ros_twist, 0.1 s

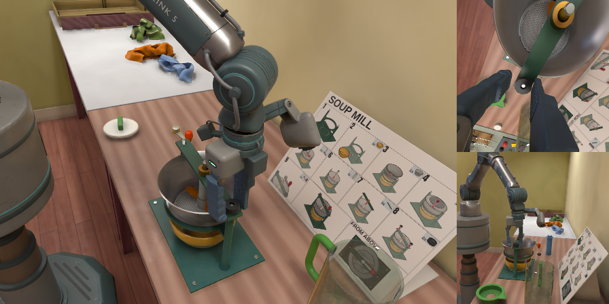R 251 -628 973, 6 -2 -100, 98 -21 6, 39. Camera -125 -855 1413, 66 45 -60, 61 -79 8

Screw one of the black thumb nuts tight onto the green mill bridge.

twist: {linear: {x: -0.005, y: 0.036, z: 0.000}, angular: {x: 0.00, y: -0.03, z: 2.14}}
gripper: {position: 0.039}
